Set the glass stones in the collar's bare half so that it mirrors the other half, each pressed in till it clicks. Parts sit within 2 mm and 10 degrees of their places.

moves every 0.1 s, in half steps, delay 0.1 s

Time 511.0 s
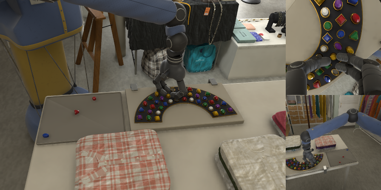C541 R536678452500600501422500562012t500482658i515517660m485516660e433557437

Rt500505500i500495500
Rt500499500i500500499m500495500
Ri500500499m500495500
Rm500495500
Rt500501500i500499500m500501500
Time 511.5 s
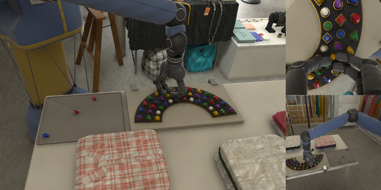C541 R536678452500600501421500562006t500484658i515515660m485509660e433557437

Rt500503499i500497499m500500499
R501498502500502500500
R501498502500512500500t500503499i500496499
R501498502498522501500t500502499i500497499
R501498502498528501500e508514504
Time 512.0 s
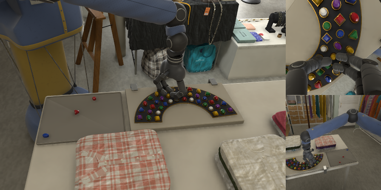C541 R536678452500600500427500568006t500484659i515515660m485509659e433558437

R501498502500526500500
R500498503500518500500
hold
R500498503
hold
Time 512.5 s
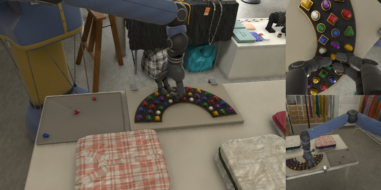C541 R536678452500600500436500577006t500484659i515515660m485509659e433559436

Ri500498499
R500496503t500501500i500499500
R500492503t500499500i500501500m500501500
R498482504t500497500i500502500m500503500
R498472504t500496500i500504500m500504500
R498478504t500498500i500502500m500507500
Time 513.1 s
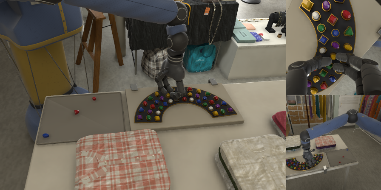C541 R536676452500600500436500577008t500483659i515516660m485510659e432557436

Rm500506501
Ri500499500
hold
hold
R501508502
